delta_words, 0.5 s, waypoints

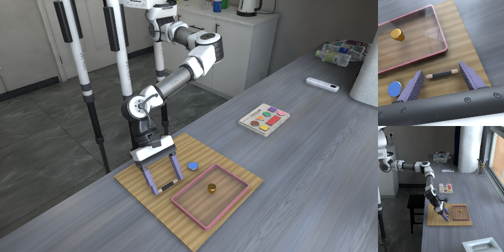R -60 554 486, 37 82 -44, -77 0 -64, 74. Base. Camera 1362, 0 59 81, 100 0 0

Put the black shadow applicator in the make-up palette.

R right 5 up 15 away 6 ccw 1 close 8 B500500500
